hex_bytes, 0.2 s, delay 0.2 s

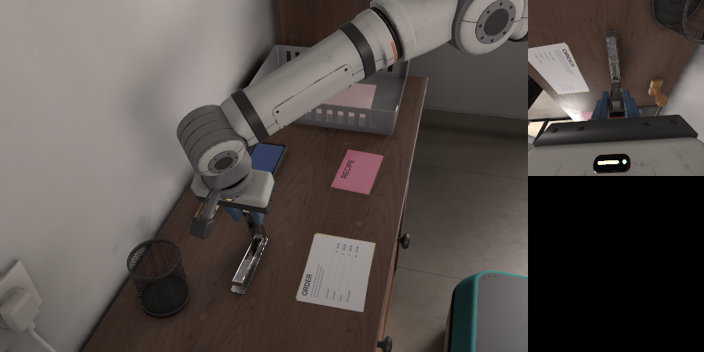R -68 593 618, 11 93 36, -95 -1 31, 25. Camera 698, -4 64 77, 100 7 0

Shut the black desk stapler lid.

93E8008DD7FA9BB803C85
